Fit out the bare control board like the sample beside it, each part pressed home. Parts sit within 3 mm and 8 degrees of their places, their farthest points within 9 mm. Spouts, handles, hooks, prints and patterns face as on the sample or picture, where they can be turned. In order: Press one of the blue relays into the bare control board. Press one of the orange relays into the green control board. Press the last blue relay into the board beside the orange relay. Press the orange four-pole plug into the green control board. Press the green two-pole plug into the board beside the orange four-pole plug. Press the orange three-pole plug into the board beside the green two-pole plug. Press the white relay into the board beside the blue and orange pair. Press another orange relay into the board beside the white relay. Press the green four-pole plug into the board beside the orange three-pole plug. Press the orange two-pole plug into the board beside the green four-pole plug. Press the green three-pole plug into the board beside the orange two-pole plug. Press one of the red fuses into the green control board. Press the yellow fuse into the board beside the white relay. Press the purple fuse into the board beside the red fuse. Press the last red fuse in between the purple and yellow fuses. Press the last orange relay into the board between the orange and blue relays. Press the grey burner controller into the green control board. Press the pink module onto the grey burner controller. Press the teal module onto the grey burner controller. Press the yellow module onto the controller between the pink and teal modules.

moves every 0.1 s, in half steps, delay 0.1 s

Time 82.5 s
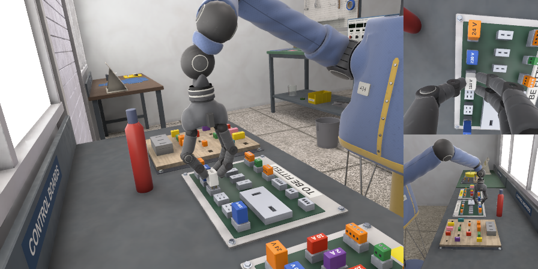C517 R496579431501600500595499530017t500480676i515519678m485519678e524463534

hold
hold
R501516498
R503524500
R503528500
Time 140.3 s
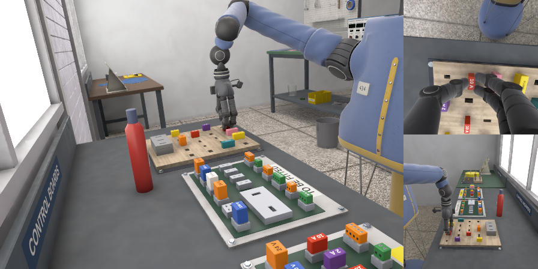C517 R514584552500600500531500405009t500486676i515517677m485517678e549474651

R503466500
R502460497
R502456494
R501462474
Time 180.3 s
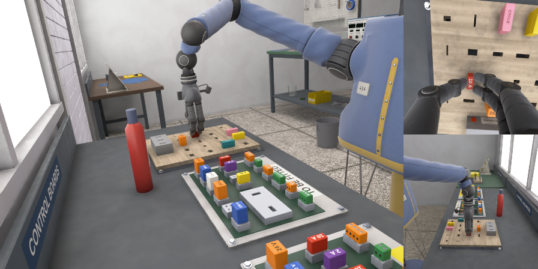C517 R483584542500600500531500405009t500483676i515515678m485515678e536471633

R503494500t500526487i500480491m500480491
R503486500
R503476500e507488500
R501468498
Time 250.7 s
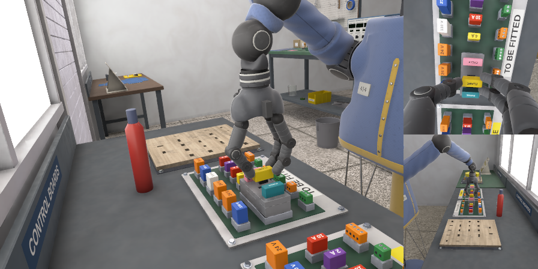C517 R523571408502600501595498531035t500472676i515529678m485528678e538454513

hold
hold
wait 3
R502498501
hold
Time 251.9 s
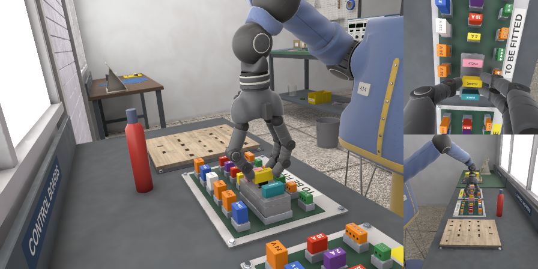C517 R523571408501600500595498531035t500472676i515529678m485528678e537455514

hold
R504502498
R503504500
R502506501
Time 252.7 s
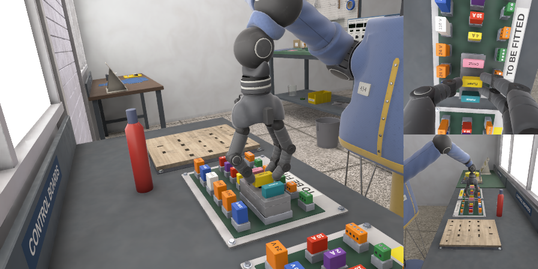C517 R523573408501600502595499532035t500472676i515529678m485528678e537455512

hold
R502502501
R502504501
R502512501
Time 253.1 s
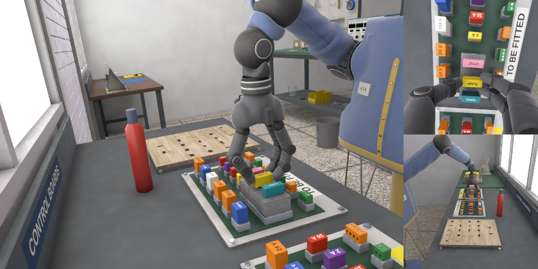C517 R523573408501600502595499532035t500472676i515529678m485528678e537455512

R502520501
R502524501
R502520501
R502522501
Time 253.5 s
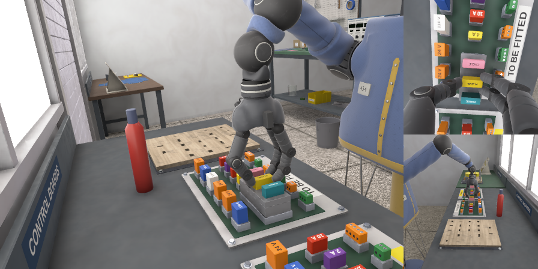C517 R523575408501600502595499532034t500472675i515529677m485529677e537457512

hold
R502518501
R502512501
R502506501
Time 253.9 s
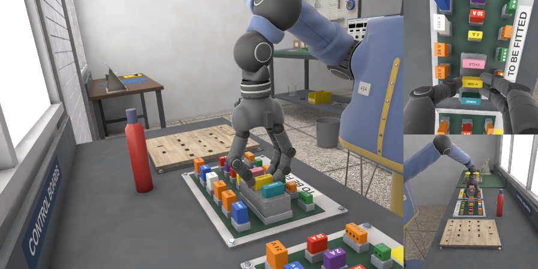C517 R523575408501600502595499532034t500473675i515529677m485529677e536457512

R502502501
hold
R502502501
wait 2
R502500501t500513496i500489497m500489497
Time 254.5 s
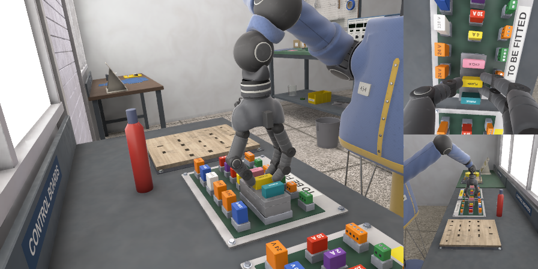C517 R523575408501600502595499532035t500472675i515530678m485529678e537457512

R502498501t500501500i500499500m500499500
Rt500499500i500501500m500501500
Rt500498500i500502500m500502500
Rt500497500i500503500m500503500
R502496501t500491500i500508500m500508500
R503488502t500482501i500518500m500518500
R504476501t500476501i500526500m500529500
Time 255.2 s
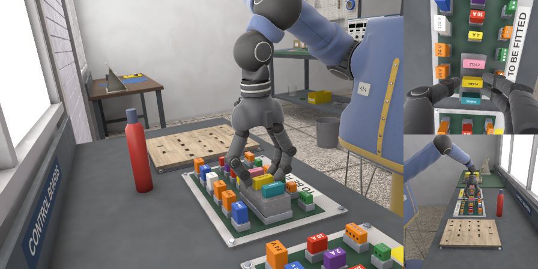C517 R523574408501600502595499532056t500461676i515540678m485539678e537456512

R503456500t500473501i500526500m500528500
R503436500t500480500m500518500e522468503
R503416500e533458506
R501406506m500502500e538454509
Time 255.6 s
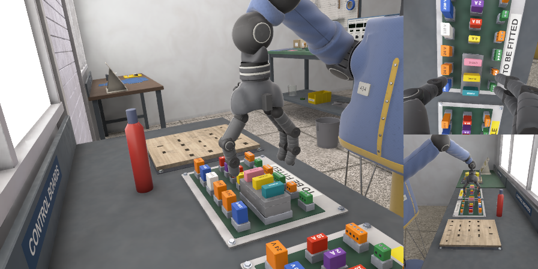C517 R523564408501600502595499532106t500435677i515564678m485565678e540452514

R498408523e532454525
R492416546
R487444571
R481470587
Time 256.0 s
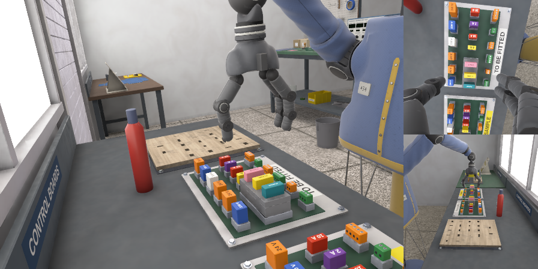C517 R522547414500600502595499532110t500433677i515565678m485565678e546441520

R482490585
R486496569
R492498546
R498498528
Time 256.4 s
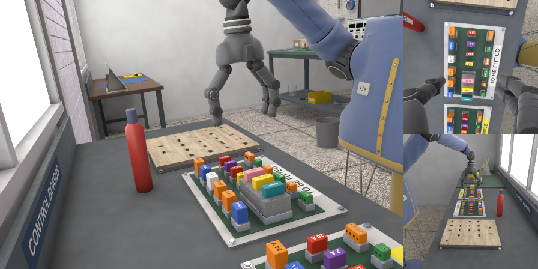C517 R518544431500600501595499532110t500433677i515565678m485565678e543438536

R501498513
R502498504
hold
hold
hold
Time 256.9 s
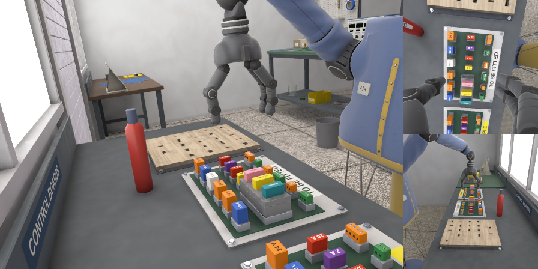C517 R517544434501600502595499532110t500433677i515565678m485565678e543438540

hold
hold
R505498496
hold
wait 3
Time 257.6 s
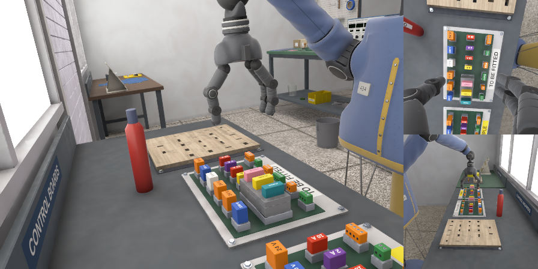C517 R518544434501600502595499532110t500433677i515565678m485565678e543438539

hold
hold
hold
hold
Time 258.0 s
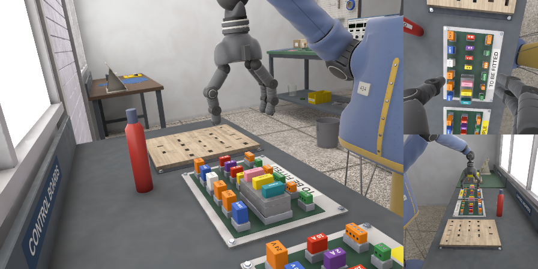C517 R518544434501600502595499532110t500433677i515565678m485565678e543438539

hold
hold
hold
hold
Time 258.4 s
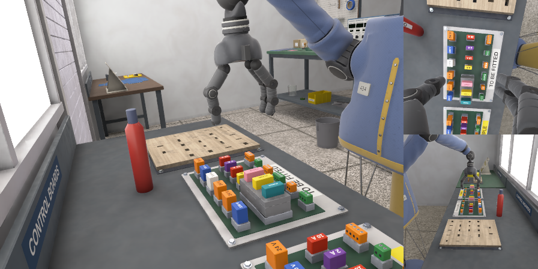C517 R518544434501600502595499532110t500433677i515565678m485565678e543438539

done
